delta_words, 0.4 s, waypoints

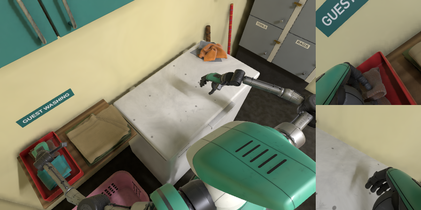R 239 907 722, -18 98 2, -59 -13 80, 50, tips 15 14 125, 21 79 125, 4 79 125, -13 80 122, -28 82 109. L -622 1019 403, -14 98 14, 69 20 -70, 11, tips 15 -27 124, 15 -66 125, 6 -42 72, -10 -41 64, -21 -39 57. Base. Camera 1906, -3 83 56, 100 4 0

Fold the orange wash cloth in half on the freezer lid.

R right 0 close 1t500500500i500500500m500500500r500500500l500499500 L left 1 up 31 near 3 tipaway 0 open 10t500507500i500494500m500500501r500500502l500500501 B500500500
